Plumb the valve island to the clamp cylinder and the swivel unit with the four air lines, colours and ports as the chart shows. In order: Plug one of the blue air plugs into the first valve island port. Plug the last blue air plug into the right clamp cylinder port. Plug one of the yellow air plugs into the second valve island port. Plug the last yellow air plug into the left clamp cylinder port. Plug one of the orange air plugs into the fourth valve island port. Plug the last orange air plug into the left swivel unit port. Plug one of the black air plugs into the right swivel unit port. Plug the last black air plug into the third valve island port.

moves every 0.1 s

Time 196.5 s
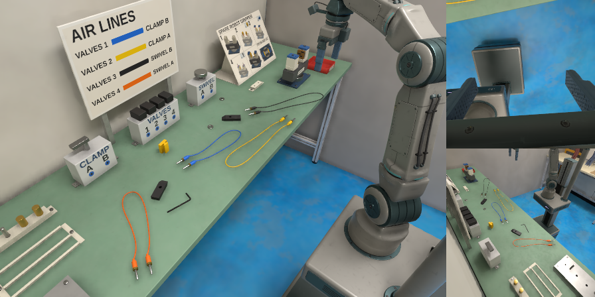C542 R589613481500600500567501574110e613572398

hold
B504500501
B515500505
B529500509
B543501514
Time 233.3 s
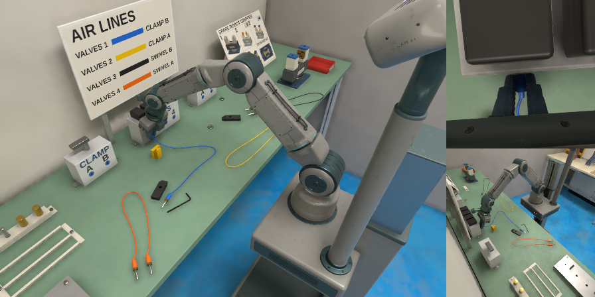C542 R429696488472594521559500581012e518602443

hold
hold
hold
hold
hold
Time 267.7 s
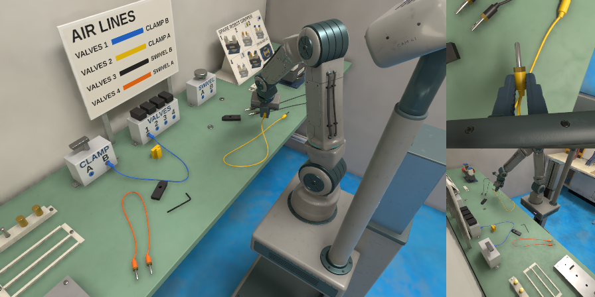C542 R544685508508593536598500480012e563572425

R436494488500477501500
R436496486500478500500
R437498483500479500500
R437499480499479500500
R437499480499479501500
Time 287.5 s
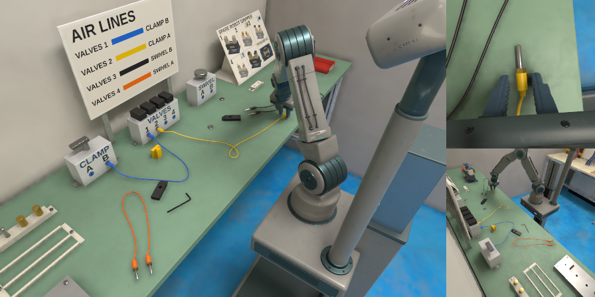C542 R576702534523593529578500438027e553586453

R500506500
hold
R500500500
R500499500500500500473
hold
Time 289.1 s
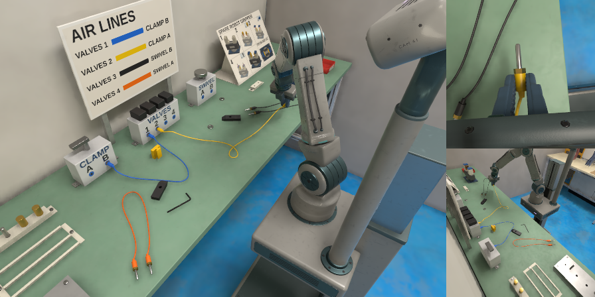C542 R574687531523593529578500438012e556580443

R500495500
hold
hold
hold
R497495499500495500500
R493489497500489500500
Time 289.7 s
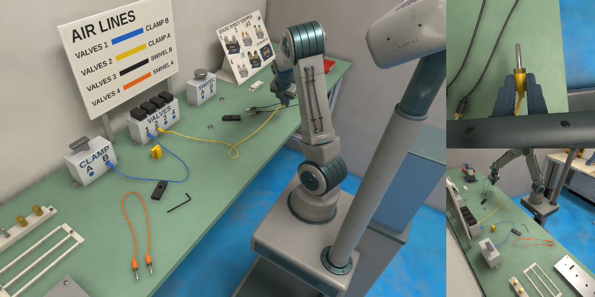C542 R573685531522593530580500440012e557579442

R483481492500482500500
R472476488500475500500
R458476483500473500500
R447480479499475500500
R441487477499479500500
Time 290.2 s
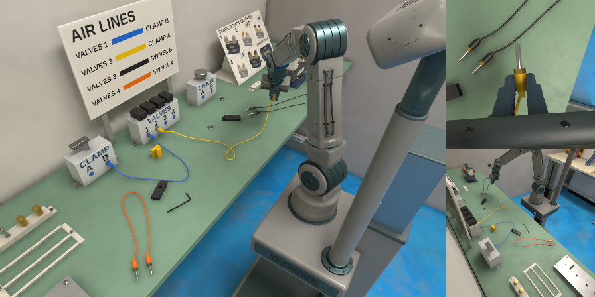C542 R555674524508593536598500479012e565573428

R439492476500484501500
R440495476500488501500
R440498477499490500500
R440500477499491500500
R440500475500492500500
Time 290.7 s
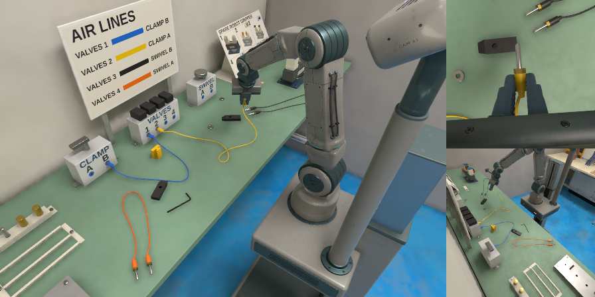C542 R522672511499593536600500502012e561573423

R442499472500492500500
R443500470500491501500
R444500468500491501500
R446499465500491500500
R448500462499491500500
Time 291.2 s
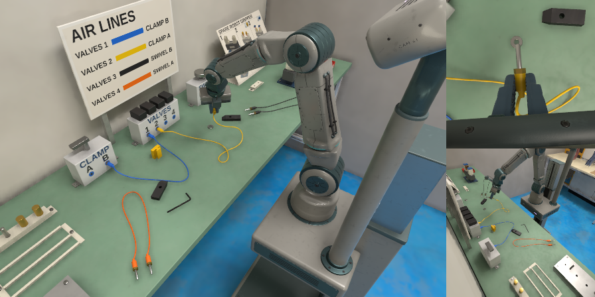C542 R491671494493593536598500518012e553574421

R450500460499491500500
R453500457500490501500
R455500454500490501500
R456500453500491500500
R457501452500491500500
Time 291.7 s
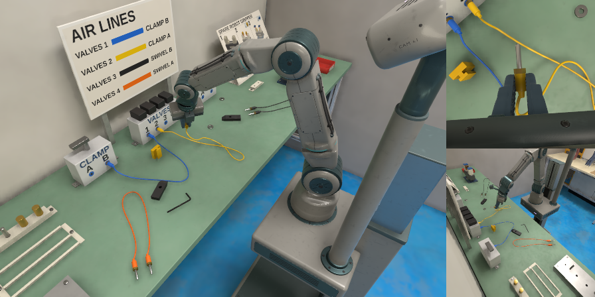C542 R466671470487593534594500535012e545576417

R457502452500490500500e482507495
R456503452500489500500
R455505455499489500500
R454508455499488500500
R453510456500487500500
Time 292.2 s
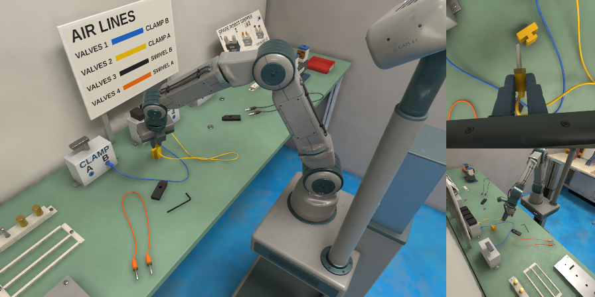C542 R441674445481594530584500554012e532582414

R452513458500486501500
R451516461500485501500
R450519464500484500500
R450521468500485500500
R453523474500487501500
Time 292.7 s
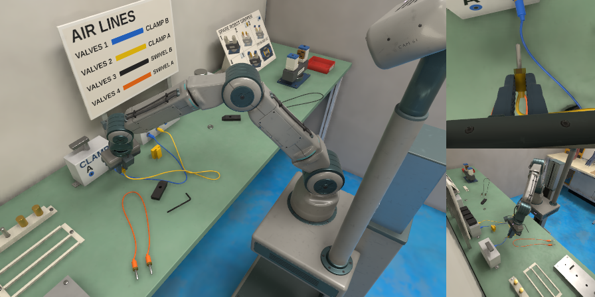C542 R414683424474594524567499574012e512596411

R461526487500490501500
R469526498500494501500
R480521505
R489513506500499501500
R496505504
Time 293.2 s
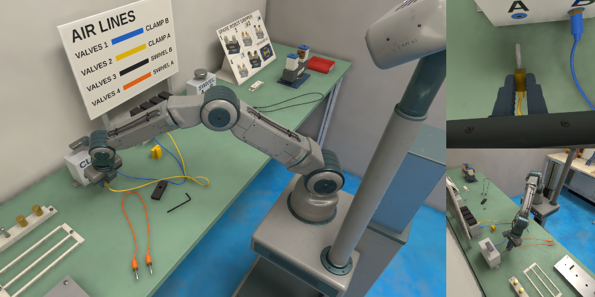C542 R400695422471593521559500581012e500610411

hold
hold
hold
R496501505
R492502510500500499500
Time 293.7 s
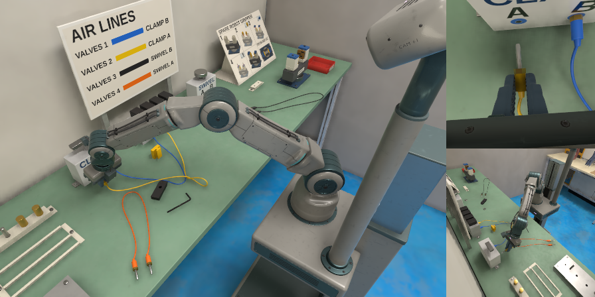C542 R399695423471593521559500581012e500611412

R489503512499499499500
R488502512
R488501511
R489500508
R489500507
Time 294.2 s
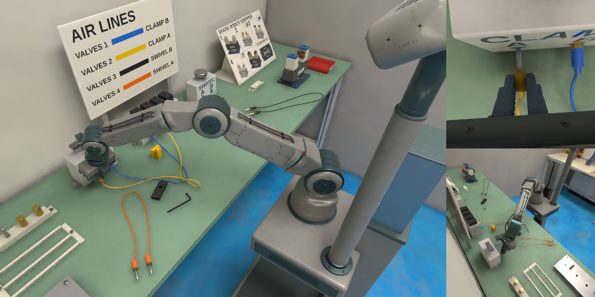C542 R392696429472594520558500581012e495619415

R489499509
R489499509
R488499509
R488499509
R488499509
